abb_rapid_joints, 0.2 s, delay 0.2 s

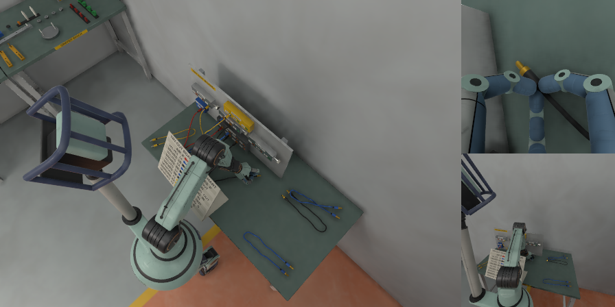R joints -12 51 112 -111 31 -20, 525 -1 793, 44 -38 -81, -61 53 -58, 5, tips 0 -11 130, 10 4 133, -10 3 133. Torso joints 304. Base. Camera 66 -338 2278, 28 32 -90, 72 -69 -2
MoveAbsJ [-12.0,50.7,112.1,-110.9,31.0,-19.5], vmax, fine, tool0;
g_MoveTo 5.3;
Set_thumb [0.0,-11.2,129.7];
Set_index [9.7,3.9,132.8];
Set_middle [-9.7,3.3,133.0];
Set_torso [304.4];
Set_base [0.0,0.0,0.0];

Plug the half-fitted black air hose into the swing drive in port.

MoveAbsJ [-14.8,40.5,120.6,-109.2,32.5,-22.5], vmax, fine, tool0;
g_MoveTo 0.0;
Set_thumb [0.0,-6.0,127.7];
Set_index [-3.1,-1.8,123.5];
Set_middle [2.7,-1.6,124.3];
Set_base [0.1,0.0,0.0];
